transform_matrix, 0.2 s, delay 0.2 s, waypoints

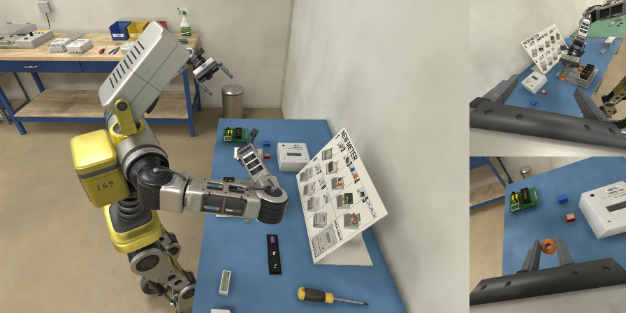R 485 16 988, 45 62 -64, 81 -58 0, 29. L 483 270 1207, 24 -90 -35, -90 -8 -42, 110. Base. Camera -18 -762 1737, 38 67 -64, 87 -49 0
right matrix: 0.370 0.815 0.446 0.485 0.525 -0.580 0.623 0.016 0.766 0.003 -0.642 0.988; gripper: 0.029
left matrix: -0.352 -0.905 0.241 0.483 -0.422 -0.076 -0.903 0.270 0.836 -0.419 -0.355 1.207; gripper: 0.110
base: 0.000 0.000 0.000

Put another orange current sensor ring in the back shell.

right matrix: 0.346 0.847 0.404 0.429 0.543 -0.532 0.649 -0.119 0.765 -0.006 -0.644 0.984; gripper: 0.000
left matrix: -0.352 -0.904 0.241 0.484 -0.422 -0.076 -0.903 0.269 0.835 -0.420 -0.355 1.208
